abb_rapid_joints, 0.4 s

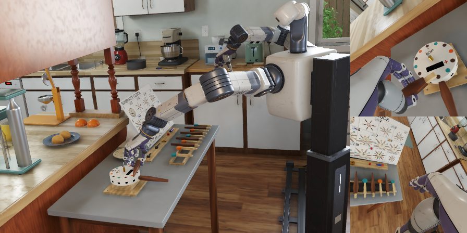R joints 109 20 -83 107 -106 95 -94, 502 12 1190, 0 0 -100, 100 0 0, 96, tips 15 -12 123, 21 106 124, 4 106 125, -13 107 122, -28 104 102. L joints 57 114 -87 104 60 -36 62, 324 681 946, 0 -2 -100, -67 -74 2, 20, tips 15 -30 124, 24 -65 125, 6 -65 125, -10 -42 56, -22 -42 51. Torso joints 730. Base. Camera -962 1391 1593, 78 -55 -30, -60 -80 -8
T_ROB_R: MoveAbsJ [109.2,19.6,-83.3,107.1,-105.9,95.3,-94.1], vmax, fine, tool0;
T_ROB_R: g_MoveTo 96.0;
T_ROB_R: Set_thumb [14.9,-12.0,123.1];
T_ROB_R: Set_index [21.1,105.6,124.2];
T_ROB_R: Set_middle [3.9,106.3,125.3];
T_ROB_R: Set_ring [-12.6,106.7,121.6];
T_ROB_R: Set_little [-28.2,104.4,102.2];
T_ROB_L: MoveAbsJ [57.4,113.6,-86.7,104.1,60.3,-36.4,62.4], vmax, fine, tool0;
T_ROB_L: g_MoveTo 19.6;
T_ROB_L: Set_thumb [14.9,-30.2,124.1];
T_ROB_L: Set_index [24.0,-64.8,125.2];
T_ROB_L: Set_middle [6.3,-64.7,125.3];
T_ROB_L: Set_ring [-9.9,-42.2,56.1];
T_ROB_L: Set_little [-21.9,-42.0,50.8];
Set_torso [730.0];
Set_base [0.0,0.0,0.0];

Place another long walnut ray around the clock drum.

T_ROB_L: MoveAbsJ [56.6,105.7,-95.2,90.2,53.2,-34.5,80.9], vmax, fine, tool0;
T_ROB_L: g_MoveTo 4.7;
T_ROB_L: Set_thumb [16.3,-48.6,118.4];
T_ROB_L: Set_index [22.6,-55.2,122.5];
T_ROB_L: Set_middle [5.5,-54.9,121.3];
T_ROB_L: Set_ring [-10.0,-43.7,55.4];
T_ROB_L: Set_little [-21.6,-42.0,50.6];
Set_base [0.1,-0.1,0.0];
